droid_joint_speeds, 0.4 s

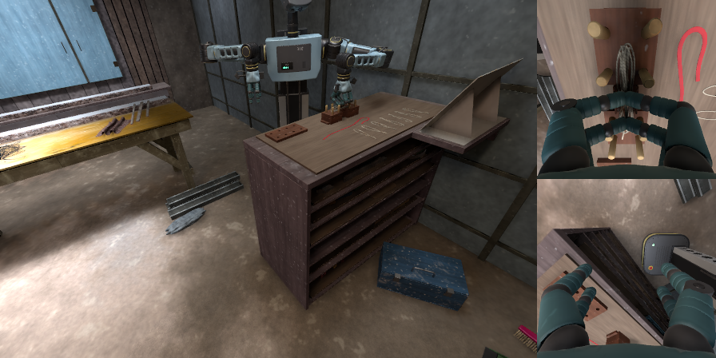R joints 108 61 -98 122 -78 93 60, 399 -215 1028, 0 0 -100, -100 0 0, 89, tips 18 -53 131, 19 53 131, -19 53 131, -19 -53 131. L joints 67 63 -67 123 -97 98 92, 400 228 952, 0 0 -100, 82 57 0, 0, tips 19 3 110, 19 -6 110, -19 -5 109, -19 4 110. Torso joints 696. Base. Camera 1682 -66 1403, -82 -8 -57, -4 100 -8

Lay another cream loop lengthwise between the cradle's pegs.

[0.00, 0.00, 0.00, 0.00, 0.00, 0.00, 0.00, 0.20, 0.000, 0.000, 0.000, 0.000, 0.000, 0.000, 0.000, 0.000, 0.000, 0.000, 0.000, 0.000, -0.02, -0.01, -0.01, -0.01, -0.03, -0.02, 0.00, 0.74, 0.000, 0.088, 0.034, 0.000, -0.099, 0.054, 0.000, -0.100, 0.052, 0.000, 0.100, 0.052, 0.000, 0.000, 0.000, 0.000]
